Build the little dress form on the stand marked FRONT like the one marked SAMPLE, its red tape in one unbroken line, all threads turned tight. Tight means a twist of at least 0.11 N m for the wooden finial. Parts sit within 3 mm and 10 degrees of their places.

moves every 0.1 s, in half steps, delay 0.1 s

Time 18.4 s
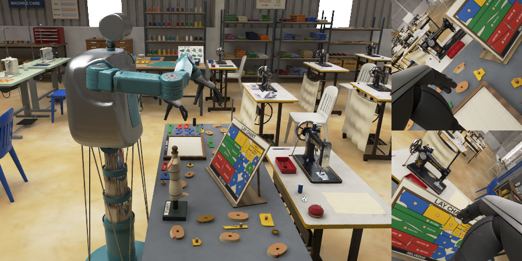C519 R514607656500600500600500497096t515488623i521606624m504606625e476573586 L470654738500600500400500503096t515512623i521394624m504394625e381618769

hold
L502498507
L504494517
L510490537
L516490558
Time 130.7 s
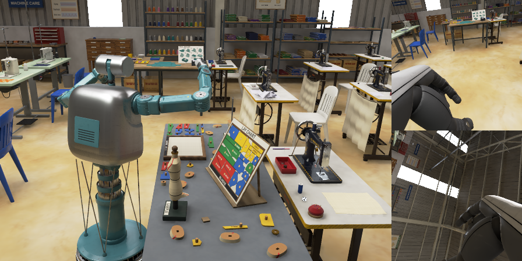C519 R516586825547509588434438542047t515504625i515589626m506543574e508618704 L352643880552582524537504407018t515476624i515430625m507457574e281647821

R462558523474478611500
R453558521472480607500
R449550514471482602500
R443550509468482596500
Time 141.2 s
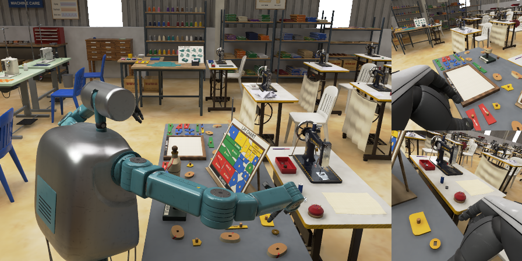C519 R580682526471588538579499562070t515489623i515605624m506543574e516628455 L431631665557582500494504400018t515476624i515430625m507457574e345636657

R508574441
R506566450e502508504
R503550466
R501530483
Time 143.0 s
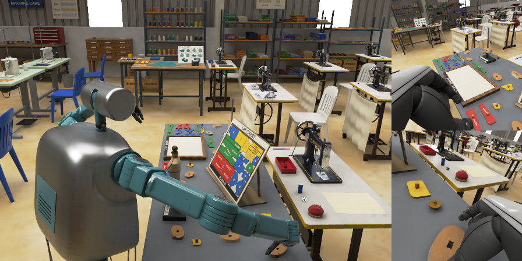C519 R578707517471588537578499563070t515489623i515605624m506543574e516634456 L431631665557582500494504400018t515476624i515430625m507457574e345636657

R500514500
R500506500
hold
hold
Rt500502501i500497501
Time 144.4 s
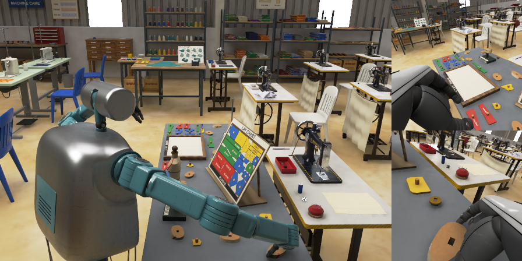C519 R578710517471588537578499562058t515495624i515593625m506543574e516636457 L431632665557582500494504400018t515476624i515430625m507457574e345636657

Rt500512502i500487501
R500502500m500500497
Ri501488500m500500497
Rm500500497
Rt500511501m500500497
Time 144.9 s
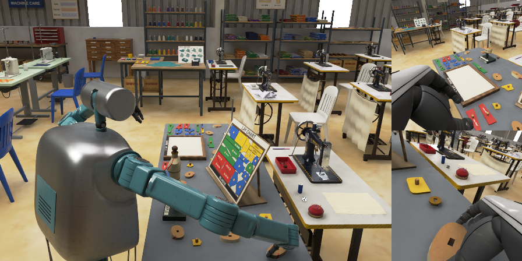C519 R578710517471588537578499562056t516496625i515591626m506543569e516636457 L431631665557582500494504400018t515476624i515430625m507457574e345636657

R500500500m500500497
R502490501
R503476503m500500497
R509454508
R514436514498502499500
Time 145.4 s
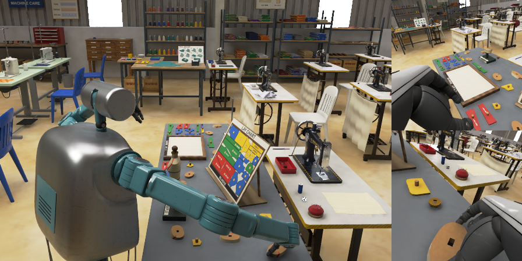C519 R578708517471588537578499562056t516496625i516590625m506543566e516635457 L431632665557582500494504400018t515476624i515430625m507457574e345636657

R525422524497510497500t500512502m500501498
R531416532494516498500
R531420532494522498500
R528430529493526496500
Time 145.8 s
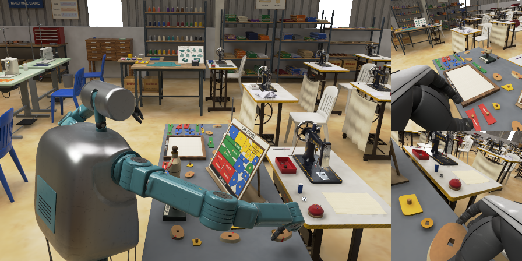C519 R583692522475589537582500558056t515496625i516590625m506544563e516630456 L431631665557582500494504400018t515476624i515430625m507457574e345636657

R525438524494532495500
R519442521494534495500
R513444516494536498500
R511444512496540499500
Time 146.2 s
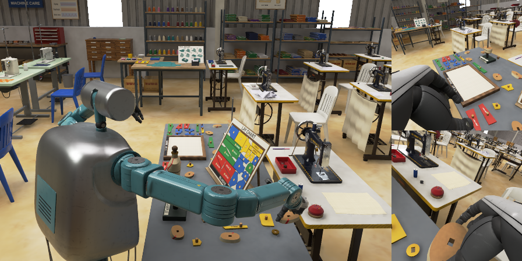C519 R588679527485592537592499539056t515496625i516590625m506544563e516626456 L431632665557582500494504400018t515476624i515430625m507457574e345636657

R505444507496544499500
R499442502496546499500
R493442496496550499500
R491442492497554500500
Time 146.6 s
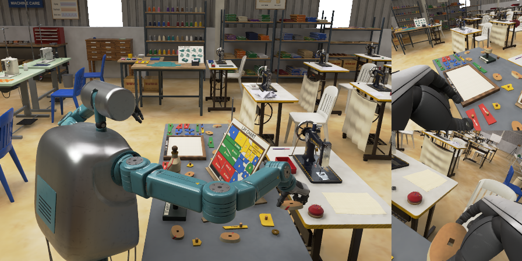C519 R590667528497593536600500509056t515496625i516590625m506544563e516624456 L431632665557582500494504400018t515476624i515430625m507457574e345636657

R486442488500558500500
R482442484500558500500e510480513
R480446480500558500500e510478519
R480448478502560501500e513478522
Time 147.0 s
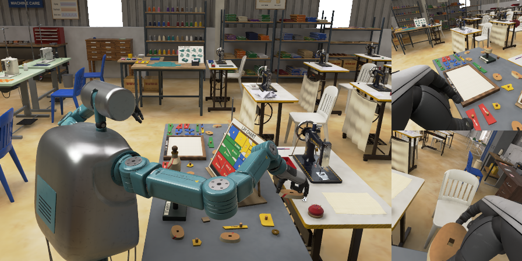C519 R588654526512593534595499468056t515496625i516590625m506544563e517621457 L431632665557582500494504400018t515476624i515430625m507457574e345636657

R479450475503560500500
R479452475501560498500
R481454470501560498500
R483458467503560497500
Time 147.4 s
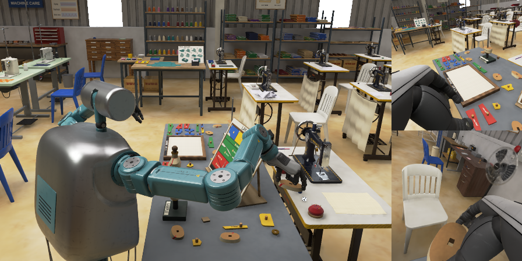C519 R584643520527592527572499431056t515496625i516590625m506544563e519617462 L431632665557582500494504400018t515476624i515430625m507457574e345636657

R487464468503552497500
R491470474503546497500e505474522
R496474471503544497500e496446517
R503472463501548496500e489426517
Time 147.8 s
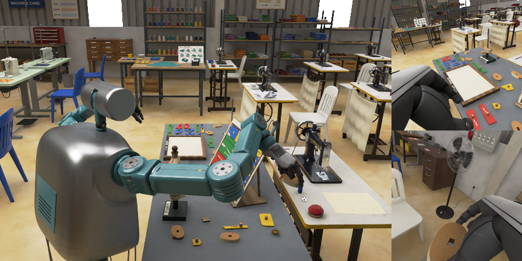C519 R582635513539591517541500409056t515496625i516590625m506544563e521613467 L431632665557582500494504400018t515476624i515430625m507457574e345635657

R511468447500550494500e486434514
R527466431500544494500e489456509
R539476423501532496500e494482500
R545488428500516497500
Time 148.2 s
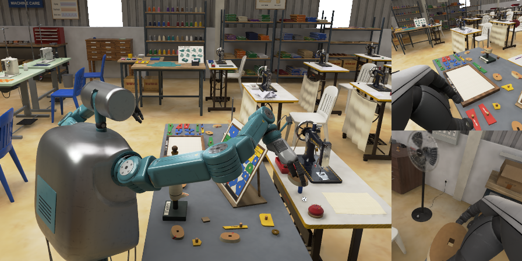C519 R584628502546589503507499400056t515496625i516590625m506544563e519600469 L431632665557582500494504400018t515476624i515430625m507457574e345636657

R541500443
R528506464
R516508482
hold
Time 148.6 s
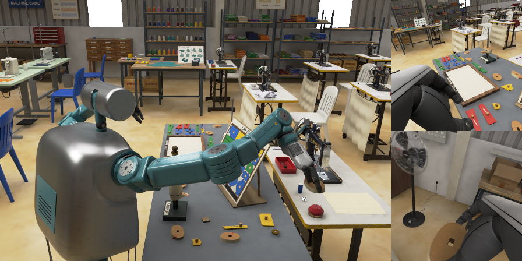C519 R592627489547588500500500400056t515496625i516590625m506544563e518601467 L431632665557582500494504400018t515476624i515430625m507457574e345636657

hold
R500500500
hold
B501501500
B502503500
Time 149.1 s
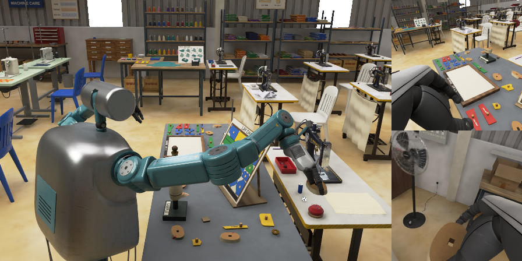C519 R593628489547588500500499400056t515496625i516590625m506544563e518602467 L431631665557582500494504400018t515476624i515430625m507457574e345636657

B504506500
B506509500
B508512500
B510516500
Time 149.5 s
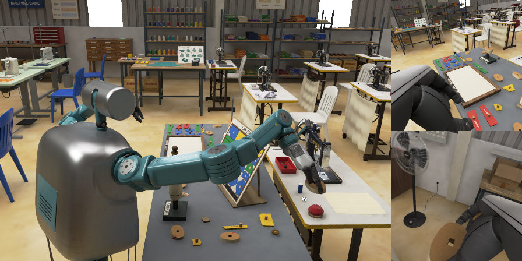C519 R593628491547588500500499400056t515496625i516590625m506544563e518602470 L431631667557582500494504400018t515476624i515430625m507457574e345636660

B512519500
Rt501511502i500489501m500501500 B514522500
B516525500
B518528500
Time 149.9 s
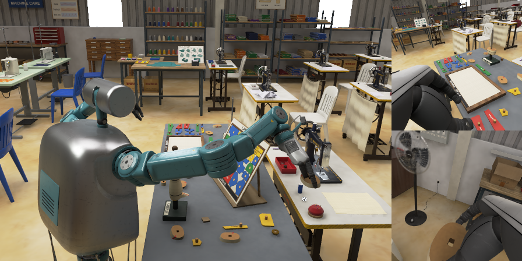C519 R591628501547588500500499400056t516496625i516591625m506545563e516602479 L429631677557582500494504400018t515476624i515430625m507457574e343636669

B520531500
B522534500
B524536500
B526539500
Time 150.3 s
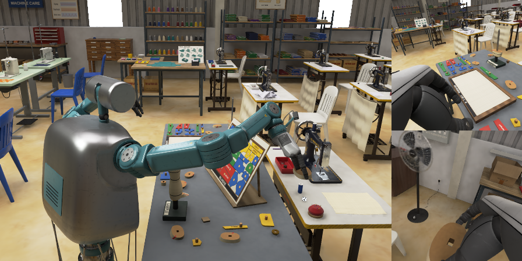C519 R589628516547588500500499400057t516496625i515591626m506545563e514602495 L427631693557582500494504400018t515476624i515430625m507457574e341636685

B527541500
B528544500
B530546500
B532549500
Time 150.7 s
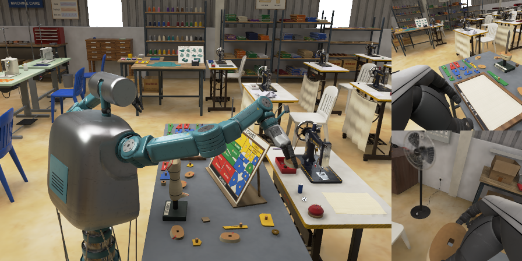C519 R586628538547588500501499400057t516496625i515591626m506545563e511602516 L424631714557582500494504400018t515476624i515430625m507457574e338636706

B533551500
B534552500
B535554500
B536556500
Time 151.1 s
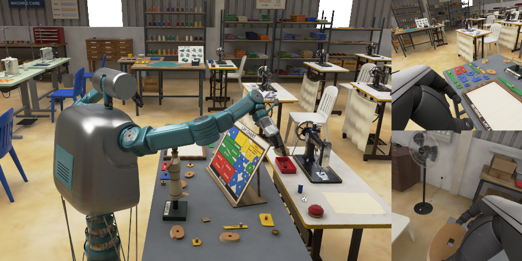C519 R582628564547588500500499400057t516496625i515591626m506545563e507602542 L420632740557582500494504400018t515476624i515430625m507457574e334636733

Rt499511501 B537557500
B538558500
B539560500
B540561500
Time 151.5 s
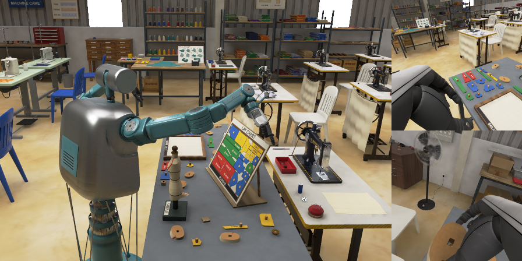C519 R578628593547588500500499400057t516496625i515591626m506545563e503602572 L416631769557582500494504400018t515476624i515430625m507457574e330636762

B540562500
B540562500
B541563500
B541563500
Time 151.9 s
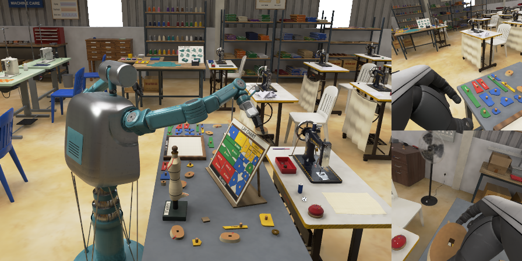C519 R573628625547588500500499400057t515496625i515591626m506545563e498602604 L411632801557582500494504400018t515476624i515430625m507457574e325636794

B541563500
B541563500
B541564499
B541563499
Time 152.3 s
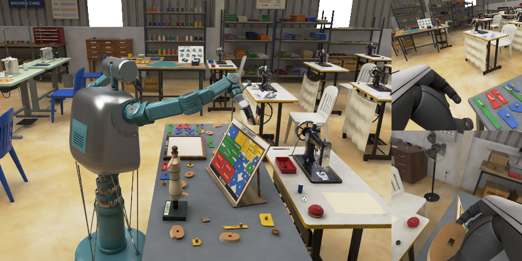C519 R569628658547588500500499400057t515496625i515591626m506545563e494602636 L406631834557582500494504400018t515476624i515430625m507457574e321636827

B541562500
B540562500
B540561500
B539560500
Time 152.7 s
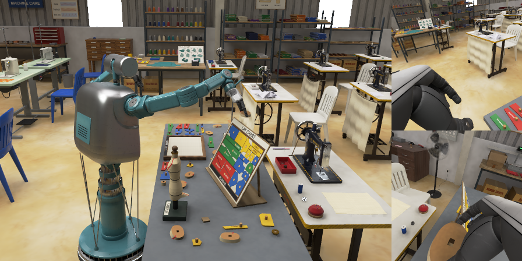C519 R564628690547588500500499400057t515496625i515591626m506545563e489602669 L402631867557582500494504400018t515476624i515430625m507457574e316636859

B538559500
B537558500
B536556500
B536554500
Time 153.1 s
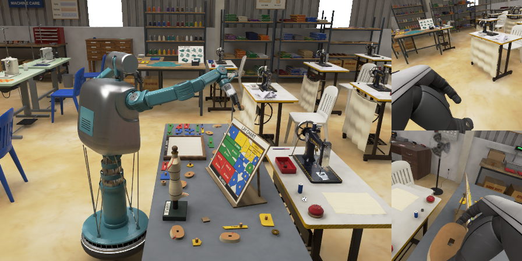C519 R559628721547588499500499400057t515496625i515591626m506545563e484602699 L397632897557582500494504400018t515476624i515430625m507457574e312636890

B535553500
B533551500
B531549500
B530547500
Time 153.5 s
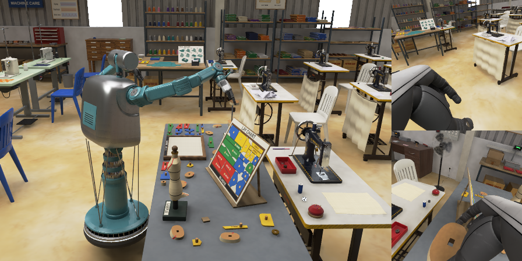C519 R556628745547588499500499400057t515496625i515591626m506545563e480602727 L394632922557582500494504400018t515476624i515430625m507457574e308636918

B529544500
B527542500
B526539500
B524537500
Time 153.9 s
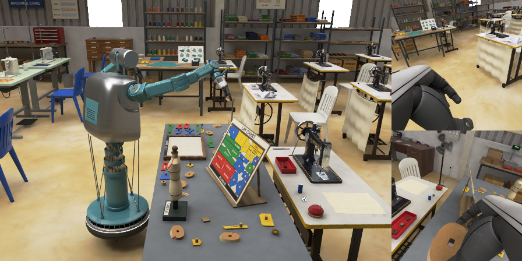C519 R552628772547588499500499400057t515496625i515591626m506545563e477602750 L390632948557582500494504400018t515476624i515430625m507457574e304636941

B522534500
B520531500
B519528500
B517526500
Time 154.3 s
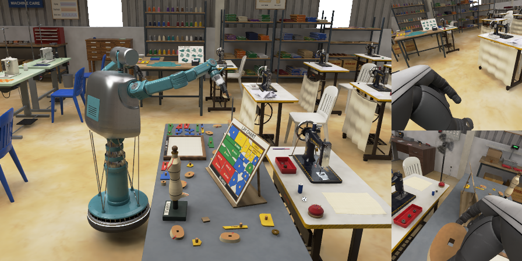C519 R550627790547588499500499400057t515496625i515591626m506545563e474602768 L387632966557582500494504400018t515476624i515430625m507457574e302636959

B514523500
B512519500
B511516500
B509513500
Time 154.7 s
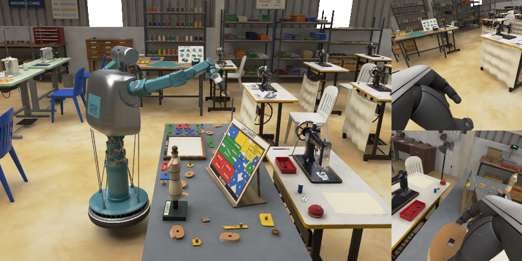C519 R548627802547588499500499400057t515496625i515591626m506545563e473602780 L386632978557582500494504400018t515476624i515430625m507457574e300636970

B506510500
B504507500
hold
hold
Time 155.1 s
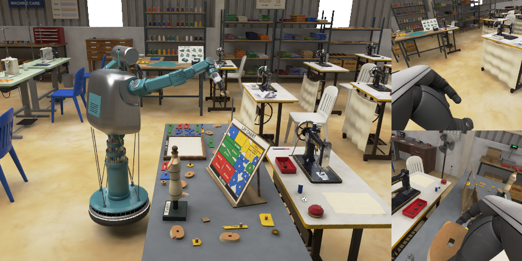C519 R547627807547588499500499400057t515496625i515591626m506545563e472602785 L385632983557582500494504400018t515476624i515430625m507457574e299636976

hold
hold
hold
hold
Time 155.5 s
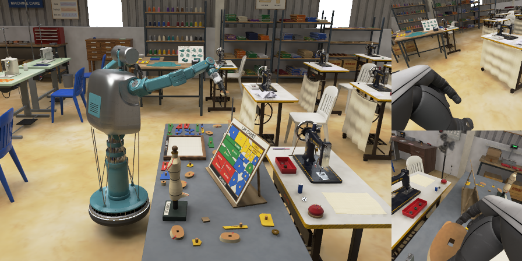C519 R547628807547588499500499400057t515496625i515591626m506545563e472602785 L385631983557582500494504400018t515476624i515430625m507457574e299636976

hold
R506502502
R515504507
R525506514
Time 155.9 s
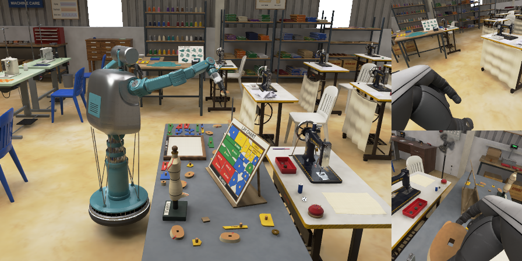C519 R548628807547588499500499400057t515496625i515591626m506545563e472602786 L385631983557582500494504400018t515476624i515430625m507457574e299636976

R534510516
R538512517
R540516518
R538516520
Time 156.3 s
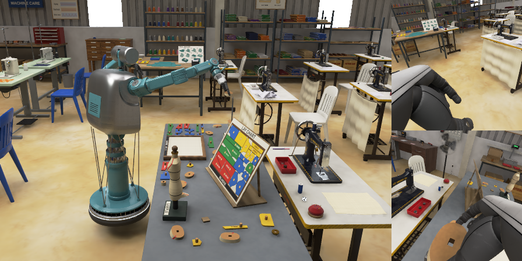C519 R555630811547588499500499400057t515496625i515591626m506545563e475601793 L385632983557582500494504400018t515476624i515430625m507457574e299636976

R533514517
R522510511
R513508506
R506508502
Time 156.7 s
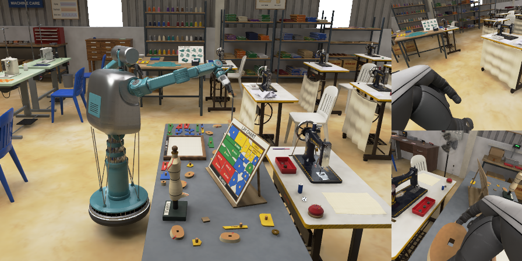C519 R561633814547588499500499400057t515496625i515591626m506545563e477602801 L385632983557582500494504400018t515476624i515430625m507457574e299636976

R502510501
R500512500
R500514500
R500516500
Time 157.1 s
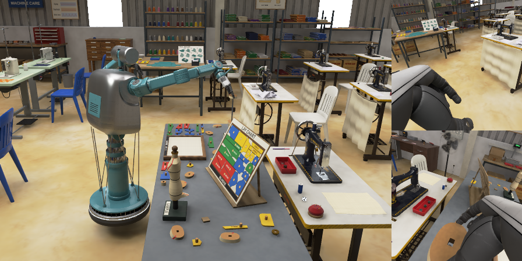C519 R562635814547588500500499400057t515496625i515591626m506545563e478603802 L385631983557582500494504400018t515476624i515430625m507457574e299636976

R500520500
R501530498
R501542498t501511501i500488500e499510492
R500562500e501516490
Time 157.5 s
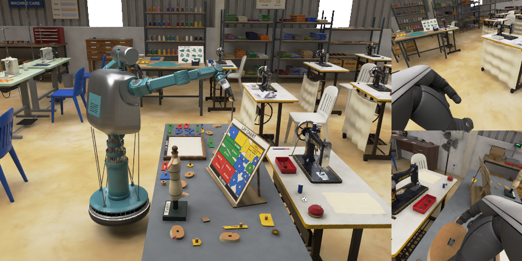C519 R562641814547588499500499400057t515496625i515591626m506545563e478605801 L385632983557582500494504400018t515476624i515430625m507457574e299636976

R499576502
R500588500
R500592500
R500588500
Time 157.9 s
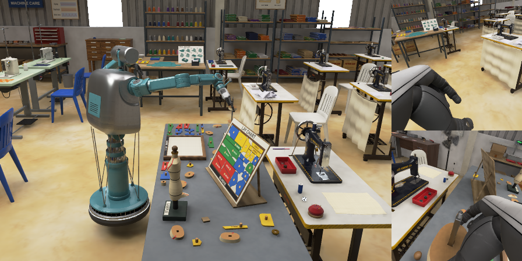C519 R562657814547588499500499400057t516496625i515590626m506545563e479610799 L385632983557582500494504400018t515476624i515430625m507457574e299636976

R500580500
R500568500
R500554500
R500536500e501526498
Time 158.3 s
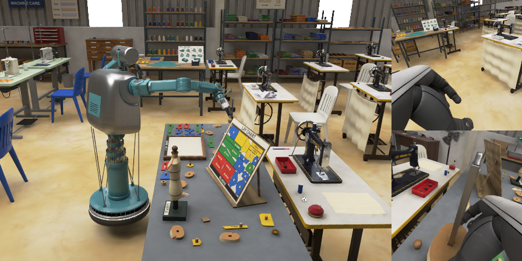C519 R562674814547588499500499400057t516496624i515590626m506545563e480617800 L385632983557582500494504400018t515476624i515430625m507457574e299636976

R500522500t500509502i501492501
R498512499t500503500i500497500
Rt500499500i500501500
Ri500501500
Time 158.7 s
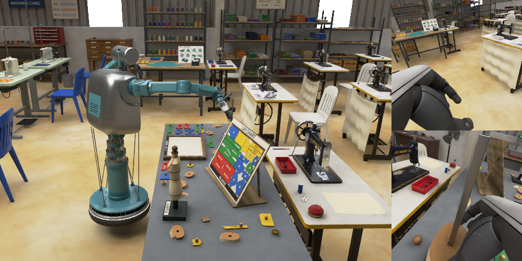C519 R562678814547588500500499400058t516495624i515591626m506545563e481621800 L385631983557582500494504400018t515476624i515430625m507457574e299636976

Rt500498500i500502500
Rt500498500i500502500
Rt500495499i500507500m500499502
Rt500497499i500507500m500499505
Rt500499500i501506499m500500506
Rt500501500m500500506
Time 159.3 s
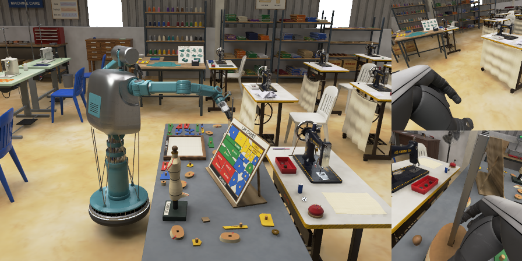C519 R562678814547588500500499400067t516490624i515599625m506544565e481621800 L385631983557582500494504400018t515476624i515430625m507457574e299636976

Rm500500506
Rm500499505
Ri500501500
hold
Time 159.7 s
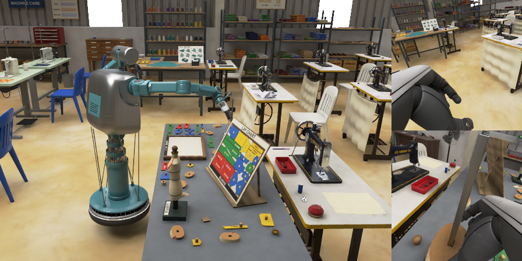C519 R562678814547588500500499400066t516491624i516601625m506544573e481621800 L385632983557582500494504400018t515476624i515430625m507457574e299636976

hold
R496492502
R490480502
R483458501
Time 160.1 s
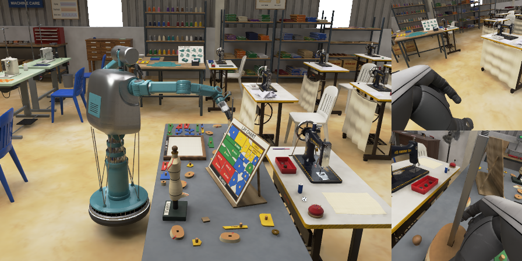C519 R561677814547588499500499400067t516491624i516602625m506543574e480620799 L385632983557582500494504400018t515476624i515430625m507457574e299636976

R479436503
R476418506
R475408508500500497500t500506501i500495501
R475402508t500511501i500489501
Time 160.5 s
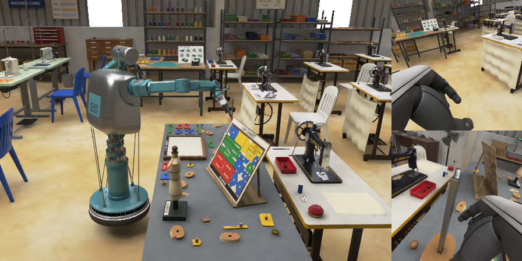C519 R557665815547588500500499400067t516491624i516602625m506543574e479616795 L385631983557582500494504400018t515476624i515430625m507457574e299636976

R477402509500502497500t499507501i499493501e491462495
R479402509t500505501i500495501m500500499
R481402510500500497500t499500500i500500499m500500501
R484410507500500497500t500502499i500498499
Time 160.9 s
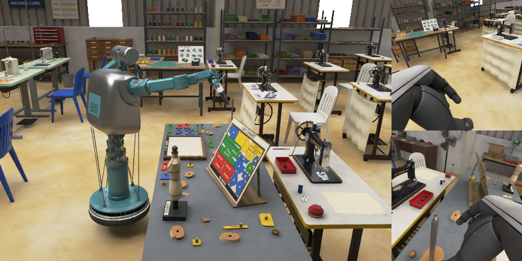C519 R552644816549587499500499400053t515500625i515593626m506544574e477609792 L385631983557582500494504400018t515476624i515430625m507457574e299636976

R488422505500500497500t500501499i500498499m500500501
R493444505500500497500t500503500i500496500
R499466504
R503490500t500507500i500493500m500500498
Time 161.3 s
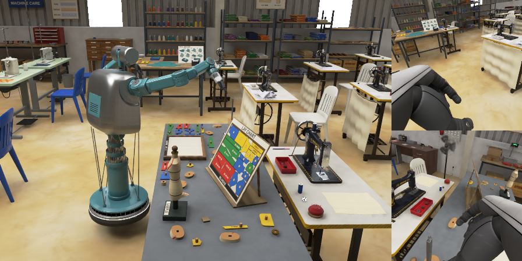C519 R549627818551586500500500400050t515502624i515590625m506543574e476604793 L385632983557582500494504400018t515476624i515430625m507457574e299636976

R504506498t500499500i500499500m500500499
R504510498t500504500i500496500
Rt500499500i500503500m500500501
hold
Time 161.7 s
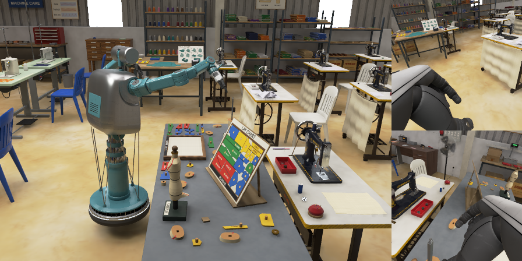C519 R550627818551586500500500400045t515505625i515586625m506543573e476603794 L385632983557582500494504400018t515476624i515430625m507457574e299636976

Rt500499500
hold
B499497499
B497493498
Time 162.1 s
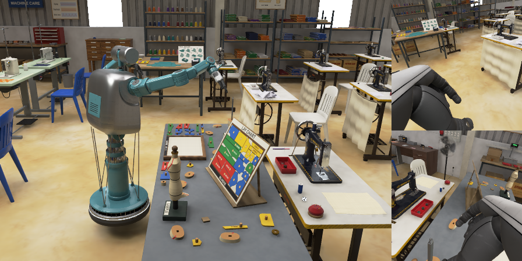C519 R550627818551586499500499400046t515505625i515588625m506543574e476603794 L385632983557582500494504400018t515476624i515430625m507457574e299636976

B495488498
B493483497
B491478495
B489474493
